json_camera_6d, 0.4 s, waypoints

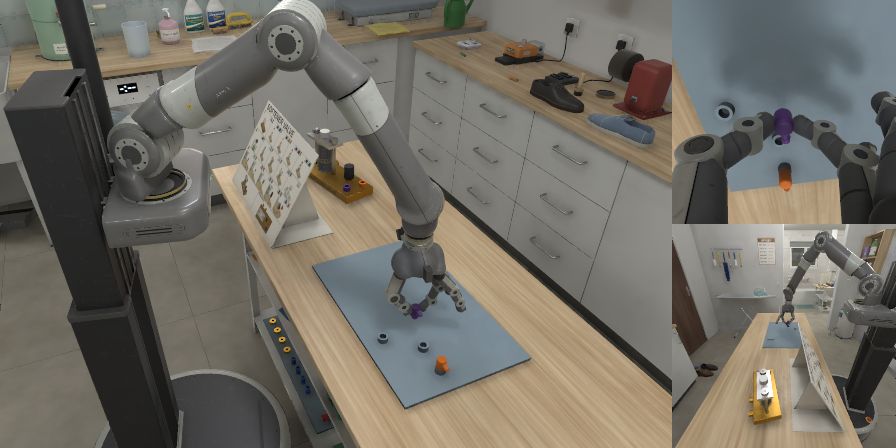R 180 182 1240, 5 82 58, 97 -18 17, 15, tips 0 -21 175, 30 95 176, 0 18 178, -30 96 176. Base. Camera 936, 0 -82 -57
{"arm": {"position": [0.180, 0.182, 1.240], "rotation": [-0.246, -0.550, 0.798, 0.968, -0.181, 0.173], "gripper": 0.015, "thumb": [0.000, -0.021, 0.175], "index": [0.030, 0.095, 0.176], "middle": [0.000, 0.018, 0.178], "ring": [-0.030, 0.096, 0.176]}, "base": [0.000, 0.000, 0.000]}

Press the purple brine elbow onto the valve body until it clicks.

{"arm": {"position": [0.152, 0.113, 1.333], "rotation": [-0.289, -0.540, 0.790, 0.956, -0.201, 0.212], "gripper": 0.000, "thumb": [0.000, -0.003, 0.168], "index": [0.030, 0.095, 0.177], "middle": [0.000, -0.010, 0.164], "ring": [-0.030, 0.095, 0.176]}, "base": [0.000, 0.000, 0.000]}
